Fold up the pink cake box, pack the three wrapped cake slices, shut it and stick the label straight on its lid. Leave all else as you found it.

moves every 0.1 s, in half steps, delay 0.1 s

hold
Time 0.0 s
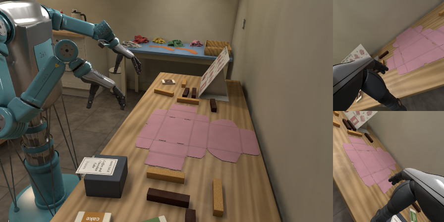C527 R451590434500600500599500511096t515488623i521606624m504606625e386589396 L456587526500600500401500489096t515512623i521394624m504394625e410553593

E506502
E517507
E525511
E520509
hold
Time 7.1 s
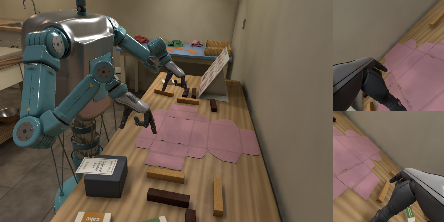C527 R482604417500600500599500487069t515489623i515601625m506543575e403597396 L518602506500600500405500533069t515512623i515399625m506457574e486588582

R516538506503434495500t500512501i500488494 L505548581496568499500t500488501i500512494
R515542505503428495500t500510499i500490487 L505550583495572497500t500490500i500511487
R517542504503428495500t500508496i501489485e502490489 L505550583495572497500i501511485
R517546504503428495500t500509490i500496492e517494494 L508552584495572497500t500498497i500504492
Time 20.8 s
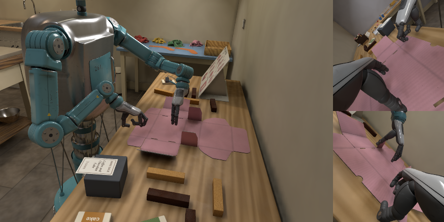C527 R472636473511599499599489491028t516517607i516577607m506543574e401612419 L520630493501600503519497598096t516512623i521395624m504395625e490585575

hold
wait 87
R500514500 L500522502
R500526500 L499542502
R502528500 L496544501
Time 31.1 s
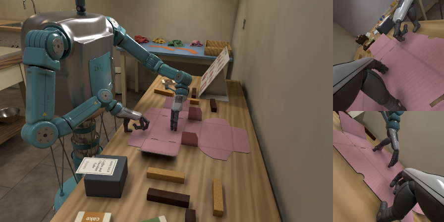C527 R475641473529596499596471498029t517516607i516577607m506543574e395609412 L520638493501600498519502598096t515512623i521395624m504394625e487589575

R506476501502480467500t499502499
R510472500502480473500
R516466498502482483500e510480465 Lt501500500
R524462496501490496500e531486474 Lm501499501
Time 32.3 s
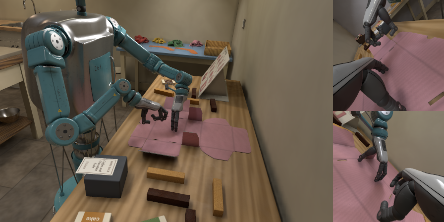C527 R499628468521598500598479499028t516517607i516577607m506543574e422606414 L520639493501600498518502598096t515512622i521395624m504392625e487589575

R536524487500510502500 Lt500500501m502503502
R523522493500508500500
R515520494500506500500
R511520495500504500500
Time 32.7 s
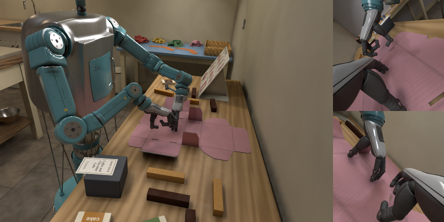C527 R506633466519598499598481492028t516517607i516577607m506543574e424606415 L520638493501600498518502598096t515512623i521395624m504393625e487589575

R509518496500504500500
R506512499 Lm502503501
hold
Lm502504501
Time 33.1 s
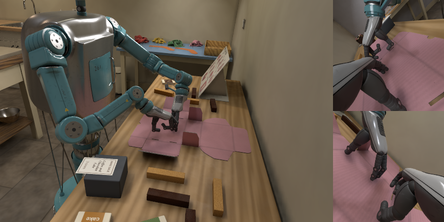C527 R507636465518598498598482490028t516517607i516577607m506543574e424607416 L520639493501600498518502598096t515512623i521395624m504393625e487589575

Lt500501500
L495522505
hold
hold
Lm502504502
hold
hold
Lm502505503
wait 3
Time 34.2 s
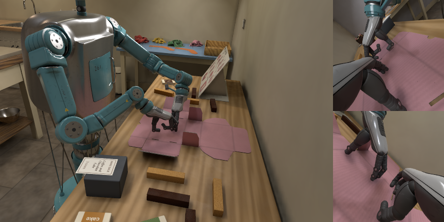C527 R507636465518598498598481490028t516517607i516577607m506543574e424607416 L520638492501600498518502598096t515513623i521395624m504393626e487589575

hold
hold
Lm501505502
hold
Lt500499500
Lm502506501
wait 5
Lt500499500m502506503
Lt500498500
Lm502507503
hold
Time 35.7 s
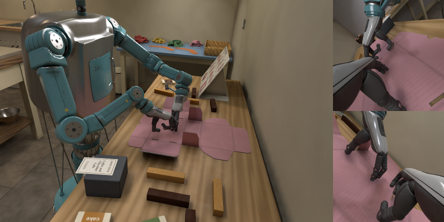C527 R507636465518598498598481490028t516517607i516577607m506543574e424607416 L520638492501600498518502598096t515511623i521395624m504393625e487589575

Lt500501500
hold
hold
hold
hold
hold
Lt500501500
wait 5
Lt500500499
Lt500499499
hold
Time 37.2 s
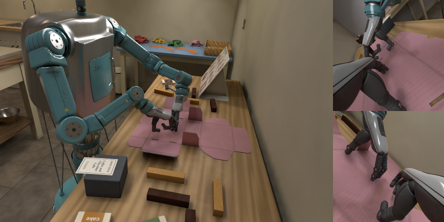C527 R507636465518598498598481490028t516517607i516577607m506543574e424607416 L520639492501600498518502598096t515512622i521395624m504393625e487589575

Lt500500501
Lt500500501
hold
Lt501500500
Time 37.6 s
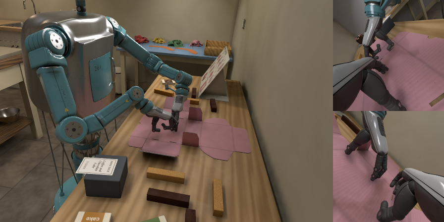C527 R507636465518598498598481490028t516517607i516577607m506543574e424607416 L520638492501600498518502598096t515512623i521395624m504393625e487589575

hold
Lt500501500m501507502
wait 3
Lt500499500m502507502
hold
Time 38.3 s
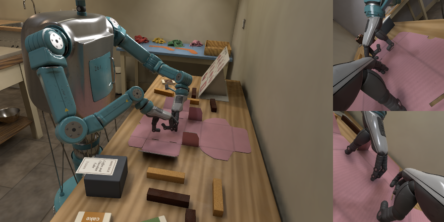C527 R507636465518598498598481490028t516517607i516577607m506543574e424607416 L520639492501600498518502598096t515513623i521395624m504394625e487589575

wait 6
Lt501499500
Lt501498500
hold
Lt500498500
Lt500497500
Lt500496501
hold
hold
hold
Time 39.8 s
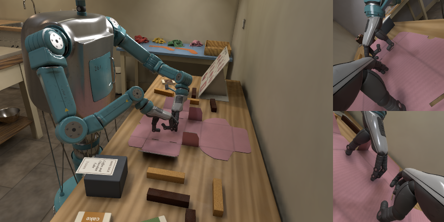C527 R507636465518598498598481490028t516517607i516577607m506543574e424607416 L520638492501600498518502598096t516508623i521395624m504393625e487589575

hold
hold
hold
hold
Lt500499500
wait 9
Lm503507502
hold
R498498500500498500500
R487478505500490498500
R470458511500478498500
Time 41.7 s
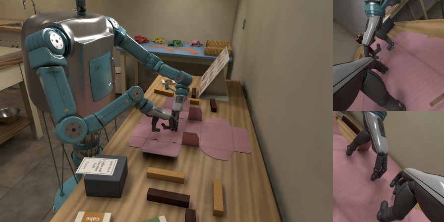C527 R506634466519598499598481493028t516517607i516577607m506543574e424606415 L520638492501600498518502598096t516508623i521395624m504393625e487589575

R449450518500468498500
R437448519500460500500 L496518507
R441438504501458504500e495458435 L495506505m502507502
R455430482499462506500e501444428 L501492496511498502500t499500500
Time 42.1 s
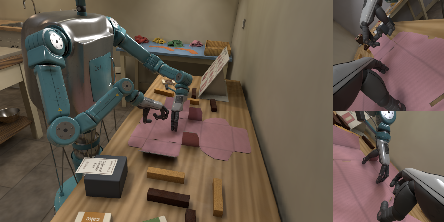C527 R494622469519598504596480520028t516517607i516577607m506543574e421601405 L520638493501600499518501598096t516508623i521395624m505394625e487589575

R469450464501472498500e475444428 L521490468509478502500t499504500
R479474454505480488500e445450431 L541490441504460501500m500504501
R485490456507486486500 L542492435502458500500m498496499
R490494465505490488500 L535494449502468500500t500501500m498494499
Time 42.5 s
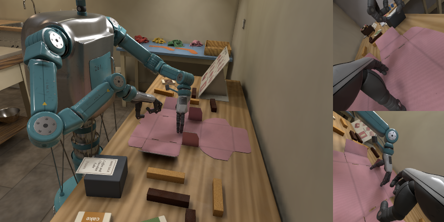C527 R489614461524597509590474535028t516517607i516577607m506543574e412590391 L526636483500600502496498600096t515512623i521395624m506400627e489587566

R496498482503496493500 L522498472500482500500m498494498
hold
R500502500500500500500 L502500500500498498500
hold
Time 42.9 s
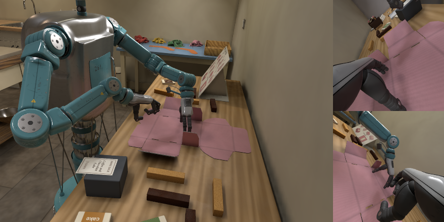C527 R489614458527596511589471536028t516517607i516577607m506543574e409588388 L529636479499600502488498599096t515512623i521395624m504394625e490586562

hold
hold
hold
R484520512499510504500 L491500513500508500500
R467540526498522509500 L480500527500518500500
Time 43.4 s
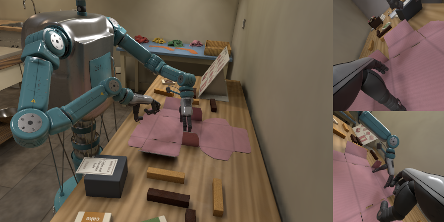C527 R488614458526596510589472536028t516517607i516577607m506543574e409589389 L529636480500600502488498599096t515512623i521395624m504394625e489586563

R453554538497532513500 L472502539500526500500e501498539
R448562541497540515500 L469500544500530500500
R448564541497540515500 L471500544500530502500
R455562537495538514500 L474502537500528502500
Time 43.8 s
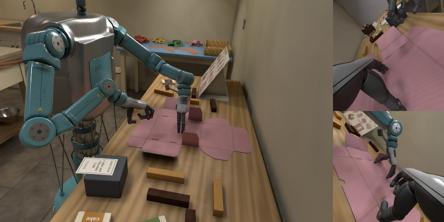C527 R478627466518598504597481513028t516517607i516577607m506543574e403605405 L523636488501600502507498600096t515512623i521395624m504394625e489586571

R473558527496528511500e483536559 L483508525
R490554517499516506500e489518531 L493512512500506500500
R500546508500508502500 L497512503
R503536503500506502500 L498514500
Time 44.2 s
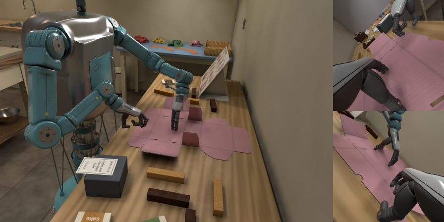C527 R473639471512599500599488495028t516517607i516577607m506543574e400610414 L520638492501600502518498598096t515512623i521395624m504394625e488587574

R504524501 L500518500
R506518499 L500526502
hold
R503508497 L499524502m499499502
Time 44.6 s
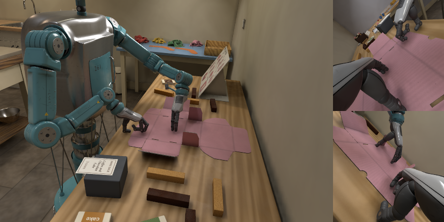C527 R473643472511599499599489493028t516517607i516577607m506543574e400610415 L520639492501600499518500598096t515512623i521395624m505394624e487588574

hold
hold
R512506497 Lm499498502
R519506495
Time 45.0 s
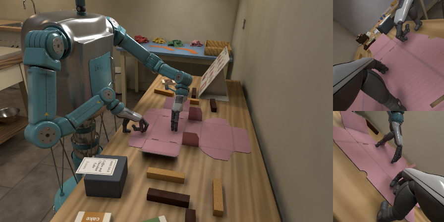C527 R473643472511599500599489493028t516517606i516577607m506543574e400611415 L520639492501600498518502598096t515512623i521395624m505395625e487588575

R521504495 Lm499497502
R519504493t499500500
R513504495500500498500
Lm499496501
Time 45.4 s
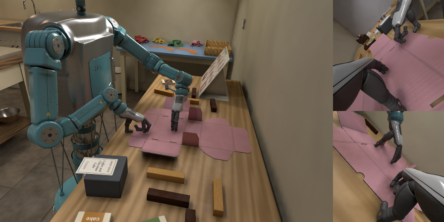C527 R476643471511599500599489493029t516516607i516577607m506543574e402611416 L520638492501600498518502598096t515512623i521395624m504395625e487588575

R507506496 Lm499496501
Rt499502499
R507506496499500496500
R507502496499498488500t499503499 Lm499495501
R505496497499496478500
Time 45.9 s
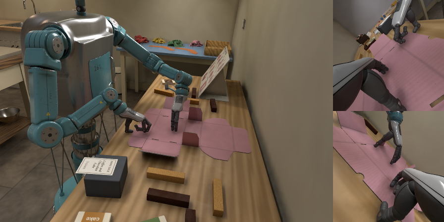C527 R476642471514599499599486494029t516516607i516577607m506543574e401611416 L520638492501600498518502598096t515512623i521395624m504394626e487588575

R505492497499492471500 Lm499495500
R506490499499488469500t500503499 Lm499496500
R506486499499486469500e478482468 Lt501500500
R504484499501484471500 Lm500499501
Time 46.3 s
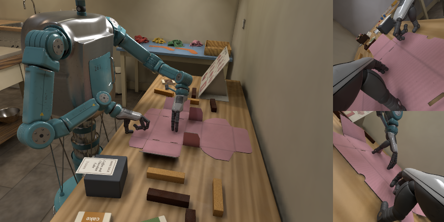C527 R477640471534594500594466501029t516517607i516577607m506543574e395608411 L520639492501600498517502598096t515512623i521395624m503391625e487588575

R506484501502484473500
R506484501501486477500 Lm501500501
R506488501501492485500 Lm502501501
hold
